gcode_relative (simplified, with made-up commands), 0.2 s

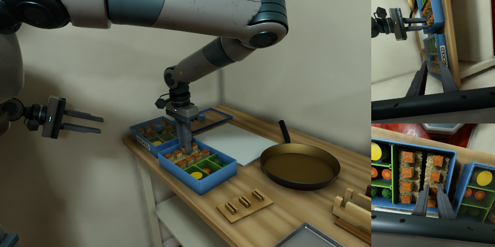R 380 -435 49, 0 0 -100, 75 66 0, 20. L 375 -139 157, 42 -79 -45, -25 37 -89, 30. Base. Camera -441 -532 512, 91 10 -41, 7 -99 -9

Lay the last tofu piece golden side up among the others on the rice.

T1 G91 G1 X0.5 Y0.6 Z-3.4 A0.1 B0.1 C0.0 S19.8
